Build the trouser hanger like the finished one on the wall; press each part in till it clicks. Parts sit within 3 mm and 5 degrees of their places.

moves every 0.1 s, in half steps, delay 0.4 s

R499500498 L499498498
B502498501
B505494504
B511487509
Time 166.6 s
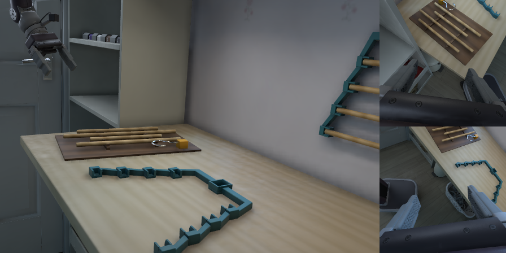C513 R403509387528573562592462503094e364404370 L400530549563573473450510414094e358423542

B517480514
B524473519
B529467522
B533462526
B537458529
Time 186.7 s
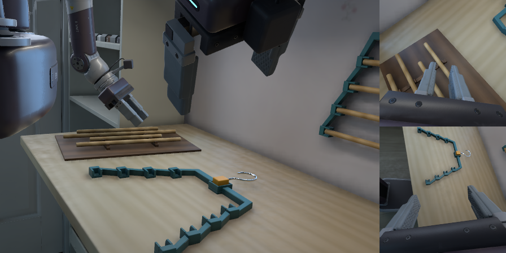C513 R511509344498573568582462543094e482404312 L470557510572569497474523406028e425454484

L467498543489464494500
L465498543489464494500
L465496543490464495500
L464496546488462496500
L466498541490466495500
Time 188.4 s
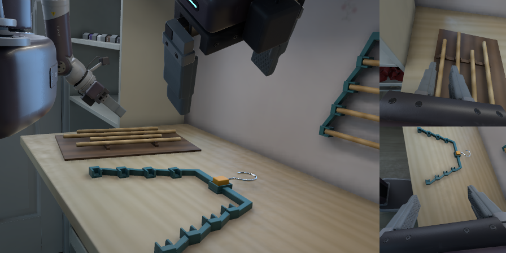C513 R510509344499573568582462543094e482404312 L452557535570564532542500409028e412458486

L502528499
L503558501
L502562499
L499548498501498502500
L499524498
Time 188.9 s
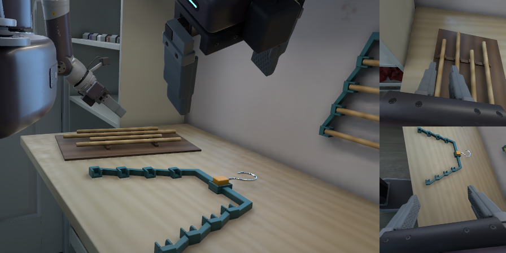C513 R510509344499573568582462543094e482404312 L452560535570564532542500409028e412461486

hold
L499498498500500500500
L499498498500500500472
hold
hold
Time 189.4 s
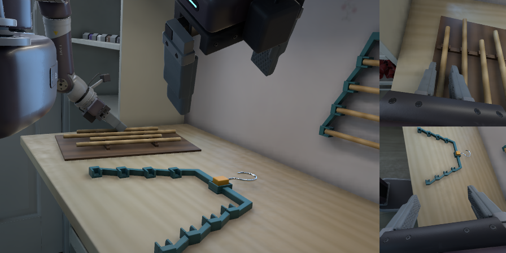C513 R510509344499573568582462543094e482404312 L453570535569564532542500409028e413470487

hold
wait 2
L499472498
L502446493500502500500
L513432467500512500500
L529438435499524498500
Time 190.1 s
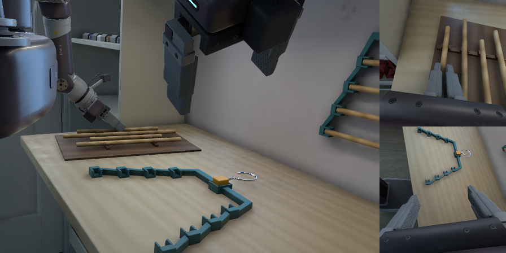C513 R510509344499573568582462543094e482404312 L453570535569564532542500409011e413470487

L540460414499532498500
L545484401499538498500
Re498500501 L548498396499540498500e524486501
L547502394499540498500
L546502392499540498500
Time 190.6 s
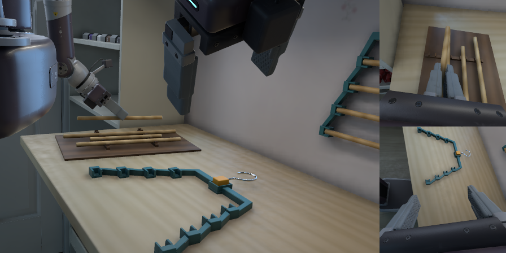C513 R510509344499573568582462543094e482404312 L457557525573564523530500405011e415456485

L546502390500540500500
L546502392500542500500
L544502393497542499500
L543502394497540499500
L543502394499540498500
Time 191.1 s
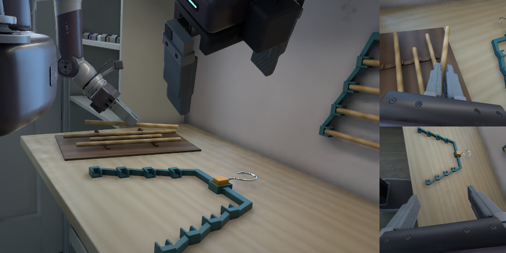C513 R510509344498573568582462543094e482404312 L468558501577564500500500400011e421454485

L543502394500540500500
L540502392500540500500
L541502394499540498500
L541502394499540498500
L539502395499540498500
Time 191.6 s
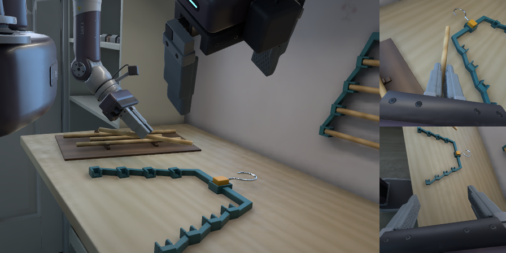C513 R511509344499573568582462543094e482404312 L481559472571564471462500408011e436453481

L537502396500540500500
L538502398500540500500
L538502398499538498500
L538502398499538498500
L534502403499536498500
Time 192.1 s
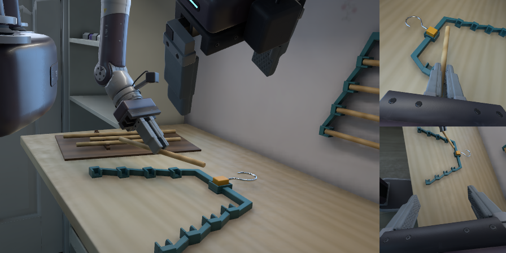C513 R511509344499573568582462543094e482404312 L490560448558564450435500424011e451454475

L520500436500524500500
hold
hold
hold
hold
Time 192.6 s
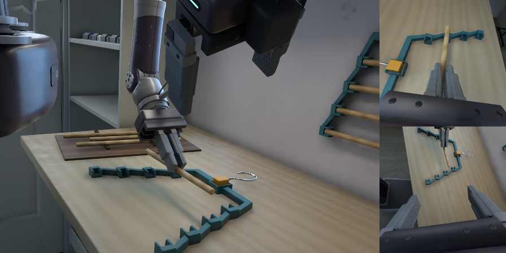C513 R511509344498573568582462543094e482404312 L500561423539564434414500449011e471455460

hold
L498500501
hold
hold
hold
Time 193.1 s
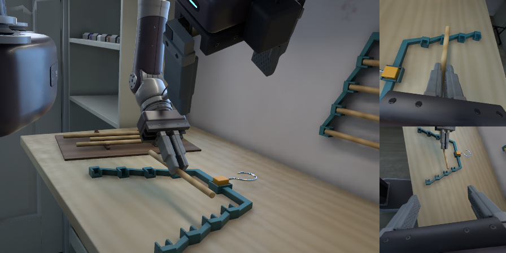C513 R511509344499573568582462543094e482404312 L500561422538564433413500450011e474455458

L498512501503500501500
L496524501507500502500
L496530500507500502500
L497530499505500502500
L500526500
L499520498
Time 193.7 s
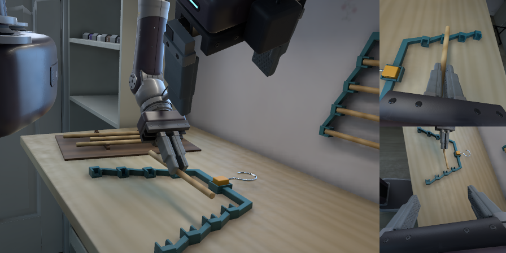C513 R511509344498573568582462543094e482404312 L500562422538565434413500450011e474456458

Re498500501 L500512496e511512502
L502510493
L502510495497498499500
L499512498497500497500
L497518499496500495500
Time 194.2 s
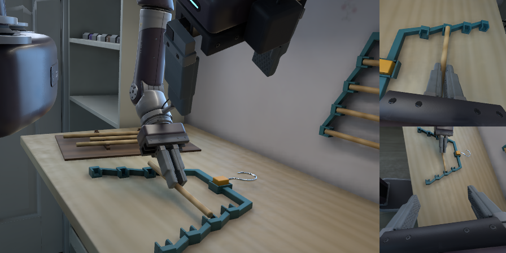C513 R511509344498573568582462543094e482405312 L500570422537567436413501450011e476462458

L499522498495500498500
L499518498497500499500
hold
hold
hold
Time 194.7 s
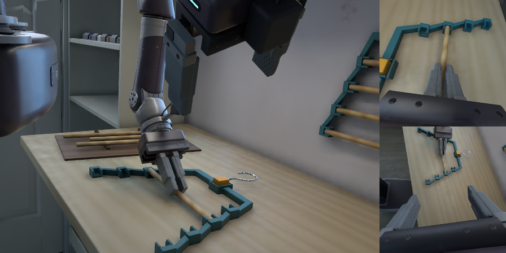C513 R511509344499573568582462543094e482405312 L500573421539565435413501450011e476466459

L497504499
L498492501
L498490501
L497490499
hold
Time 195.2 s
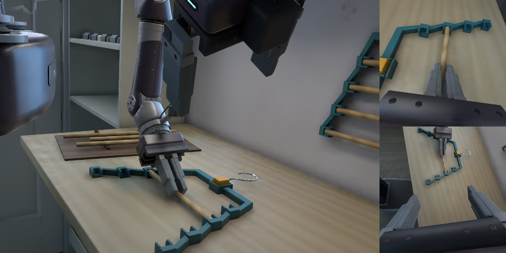C513 R510509343499573568582462543094e482405312 L500573421540563433413502450011e476468460

hold
hold
hold
L500502500
L500506500500500500510
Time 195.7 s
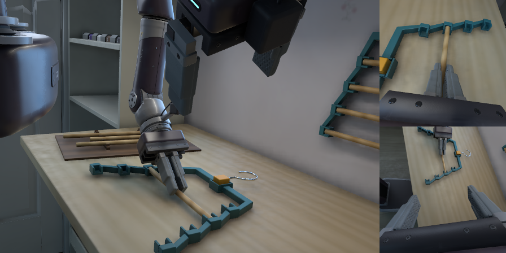C513 R511509344498573568582462543094e481405312 L500572421539564434413501450011e476466459

L498506501
hold
hold
hold
hold
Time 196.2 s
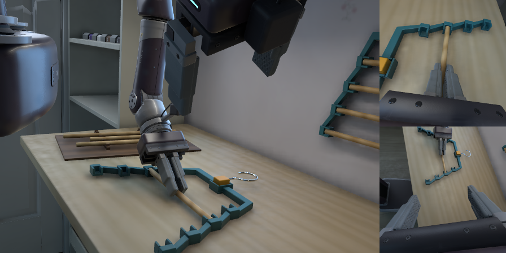C513 R511509344498573568582462543094e481405312 L501573421539564434413501450012e476467459

hold
hold
L497498497
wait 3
L500472500
L497444503500498500500
L492420518500492500500
L485414538500484500500
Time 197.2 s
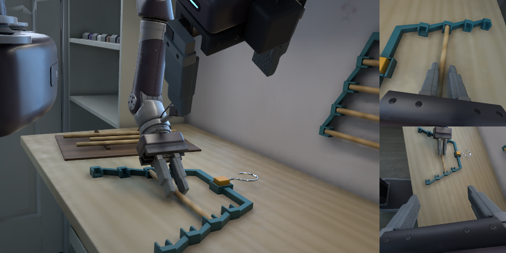C513 R511509344498573568582462543094e482405312 L500573421538564434413501450021e476467459

L475434563499474498500
L468462583497466499500
L465484593498462501500
L466494595498460501500
L466500595500460500500
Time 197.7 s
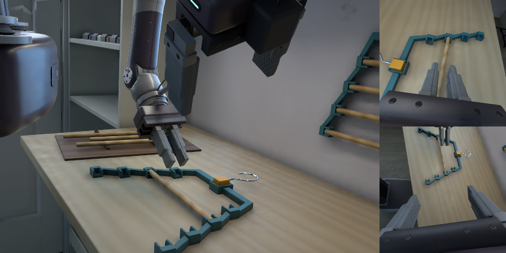C513 R511509344498573568582462543094e482405312 L498556429546565439419502441021e468450463

L464502595500460500503
L462502596501460502500
L461500594501460502500
L462500596500460500500
L463502598500460500500
